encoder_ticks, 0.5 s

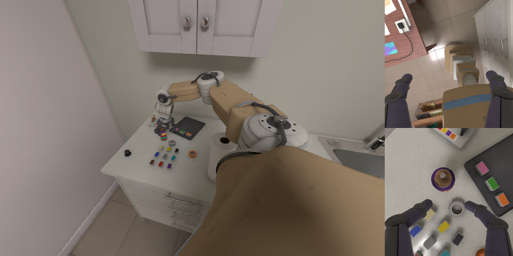R joints 90 54 -107 70 -60 -12 -127, 495 -535 89, 30 -23 -93, -60 -80 0, 56, tips 0 -37 146, 0 36 146. L joints 158 13 -115 95 -83 65 -110, 304 166 456, 0 0 -100, 0 -100 0, 126, tips 0 75 146, 0 -74 147. Torso joints 639. Base. Head -61 38. Camera 58 -78 611, 38 -68 -62, -87 -49 0
3069,2664,825,2846,1364,1910,601,56,0,-37,146,0,36,146,3848,2196,736,3128,1103,2782,799,126,0,75,146,0,-74,147,639,0,0,2048,1358,2484

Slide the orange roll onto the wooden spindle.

3025,2767,836,3195,1208,1669,1087,57,0,-37,146,0,36,146,3847,2194,734,3126,1104,2782,797,126,0,75,146,0,-74,147,639,0,0,2048,1360,2484
